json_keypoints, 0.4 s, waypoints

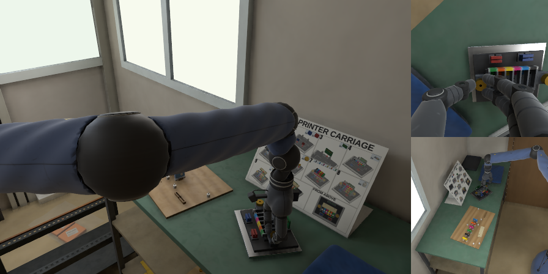R -192 -1038 71, 2 -3 -100, 90 -43 3, 12, tips 0 -19 176, 15 15 177, -15 16 177. Base. Camera -692 -567 736, 79 -39 -47, -45 -89 -1
{"arm": {"points": [-193.7, -1034.2, 190.6, -205.8, -1031.0, 70.3, -177.2, -1044.8, 71.2], "thumb": [0.0, -18.9, 176.3], "index": [15.2, 15.0, 177.2], "middle": [-15.2, 15.8, 177.5]}, "base": [0.0, 0.0, 0.000]}

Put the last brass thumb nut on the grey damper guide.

{"arm": {"points": [-193.3, -1035.5, 191.6, -210.5, -1030.1, 71.0, -171.4, -1048.9, 72.4], "thumb": [0.0, -24.9, 175.5], "index": [15.2, 22.8, 177.3], "middle": [-15.2, 22.5, 177.5]}, "base": [-0.1, 0.0, 0.000]}
